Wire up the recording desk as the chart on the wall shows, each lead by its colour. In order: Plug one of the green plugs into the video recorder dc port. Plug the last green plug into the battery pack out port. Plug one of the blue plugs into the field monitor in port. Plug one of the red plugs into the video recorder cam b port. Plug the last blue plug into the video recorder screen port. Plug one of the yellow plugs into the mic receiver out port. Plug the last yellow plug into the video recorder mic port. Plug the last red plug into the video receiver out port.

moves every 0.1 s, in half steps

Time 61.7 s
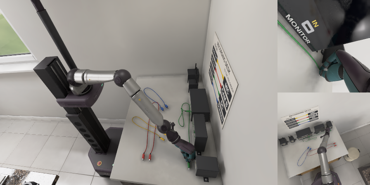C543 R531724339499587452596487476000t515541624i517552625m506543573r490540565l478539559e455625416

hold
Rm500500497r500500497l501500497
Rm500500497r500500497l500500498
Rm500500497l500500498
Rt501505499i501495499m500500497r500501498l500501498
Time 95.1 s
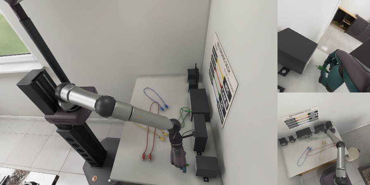C543 R524720330520598496483500401001t518535606i519555609m507545563r490543556l478542551e440623365

Rt501510495i502489493m500500499r500500499
R502498499501498497500t501508496i502491494
R506498499500496496500
R510498496499494494500m500500501e495508491
R510498496498492492500e495504491
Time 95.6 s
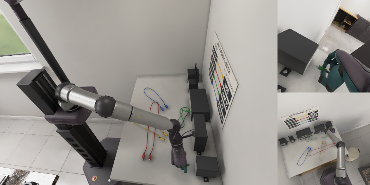C543 R525720330521598497485500401001t518534606i519555609m507545562r490543555l478542550e440623364

R510500496499492491500
R511500495498492489500
R511498495499492491500
R511498495498492492500
R511498495
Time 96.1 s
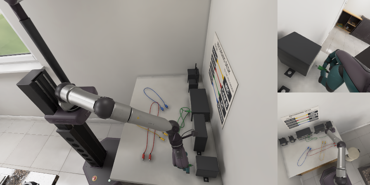C543 R528720329527596497491499400001t518534606i519555609m507545563r490543555l478542550e439623363

R511498498
R509498499
R509498499
R507498500
R507498500
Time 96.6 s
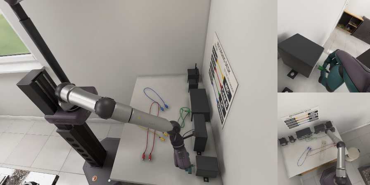C543 R530720328528596497492499400001t518534606i519555609m507545563r490543555l478542550e440625364

R507498500
R510496501t501509496i502490494
R511498503t501511495i502488492
R511498503t501513493i503486490
R498498501t502515492i503484489
